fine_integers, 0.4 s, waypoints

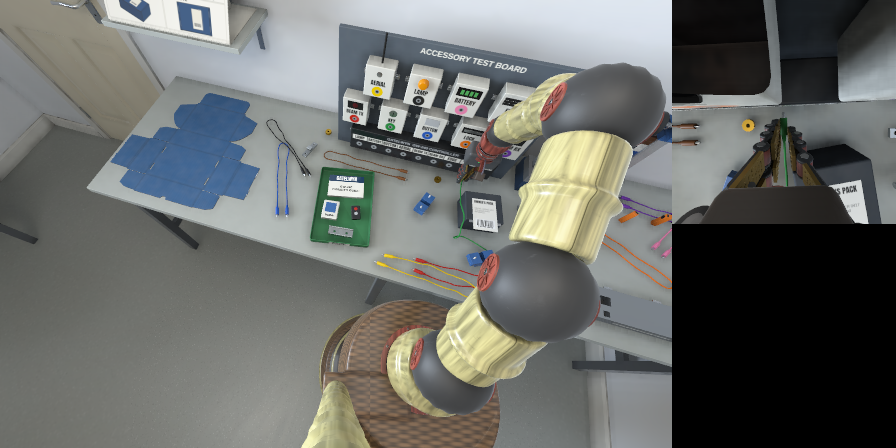R 640 -222 75, 18 -4 -98, -25 -97 0, 10. Base. Camera 40 192 911, 43 2 -90, 5 -100 0
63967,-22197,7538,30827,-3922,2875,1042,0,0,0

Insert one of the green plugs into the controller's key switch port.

64524,-22537,7656,30826,-3920,2872,38,32,15,3
